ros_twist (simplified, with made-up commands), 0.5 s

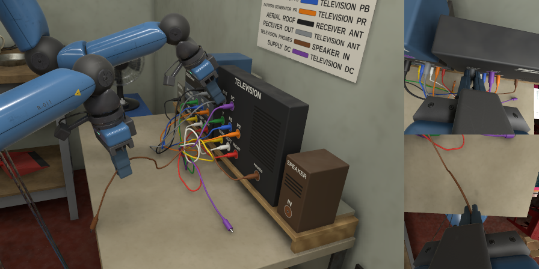R 335 -87 916, 20 5 -98, 21 -98 -1, 6. L 629 71 1005, 57 -1 -82, -3 -100 0, 12. Base. Camera 236 -730 1308, 36 83 -43, 92 -38 5

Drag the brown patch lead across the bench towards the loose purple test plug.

right_twist: {linear: {x: 0.073, y: -0.046, z: 0.045}, angular: {x: -0.01, y: 0.00, z: -0.33}}
right_gripper: {position: 0.000}
left_twist: {linear: {x: 0.000, y: 0.000, z: 0.000}, angular: {x: 0.00, y: 0.00, z: 0.00}}
left_gripper: {position: 0.000}
cmd_vel: {linear: {x: 0.000, y: 0.000}, angular: {z: 0.000}}
